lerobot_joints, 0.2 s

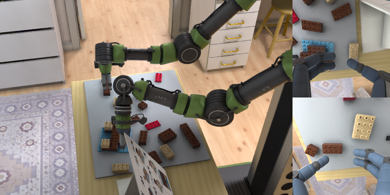R joints 2 35 64 -40 -97 -95, 672 -311 77, 0 1 -100, 4 100 1, 51, tips 0 -35 132, 12 34 133, -12 33 133. L joints -21 35 70 -42 -106 -94, 644 75 112, -1 0 -100, 23 97 0, 23, tips 0 21 129, 12 -20 130, -12 -19 130. Torso joints 692. Base. Camera 733 989 1200, -14 -72 -68, -98 19 0
{"right_j1.pos": 1.9, "right_j2.pos": 35.1, "right_j3.pos": 63.5, "right_j4.pos": -40.1, "right_j5.pos": -96.7, "right_j6.pos": -95.3, "right_grip.pos": 41, "right_thumb_x.pos": 0.0, "right_thumb_y.pos": -35.0, "right_thumb_z.pos": 132.2, "right_index_x.pos": 11.5, "right_index_y.pos": 33.5, "right_index_z.pos": 133.1, "right_middle_x.pos": -11.5, "right_middle_y.pos": 33.3, "right_middle_z.pos": 133.2, "left_j1.pos": -21.4, "left_j2.pos": 34.6, "left_j3.pos": 70.2, "left_j4.pos": -41.5, "left_j5.pos": -106.4, "left_j6.pos": -93.7, "left_grip.pos": 18, "left_thumb_x.pos": 0.0, "left_thumb_y.pos": 20.6, "left_thumb_z.pos": 129.1, "left_index_x.pos": 11.5, "left_index_y.pos": -19.9, "left_index_z.pos": 130.3, "left_middle_x.pos": -11.5, "left_middle_y.pos": -19.2, "left_middle_z.pos": 130.0, "t1.pos": 692.3, "forward.pos": 0.0, "left.pos": 0.0, "turn_left.pos": 0.0}

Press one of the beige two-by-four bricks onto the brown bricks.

{"right_j1.pos": 4.5, "right_j2.pos": 36.4, "right_j3.pos": 57.8, "right_j4.pos": -40.1, "right_j5.pos": -95.2, "right_j6.pos": -89.7, "right_grip.pos": 41, "right_thumb_x.pos": 0.0, "right_thumb_y.pos": -34.6, "right_thumb_z.pos": 132.4, "right_index_x.pos": 11.5, "right_index_y.pos": 33.8, "right_index_z.pos": 133.2, "right_middle_x.pos": -11.5, "right_middle_y.pos": 33.7, "right_middle_z.pos": 133.7, "left_j1.pos": -17.1, "left_j2.pos": 37.0, "left_j3.pos": 60.3, "left_j4.pos": -40.8, "left_j5.pos": -101.4, "left_j6.pos": -87.7, "left_grip.pos": 18, "left_thumb_x.pos": 0.0, "left_thumb_y.pos": 20.7, "left_thumb_z.pos": 129.2, "left_index_x.pos": 11.5, "left_index_y.pos": -19.6, "left_index_z.pos": 130.1, "left_middle_x.pos": -11.5, "left_middle_y.pos": -18.7, "left_middle_z.pos": 129.9, "t1.pos": 692.3, "forward.pos": 0.0, "left.pos": 0.2, "turn_left.pos": 0.0}
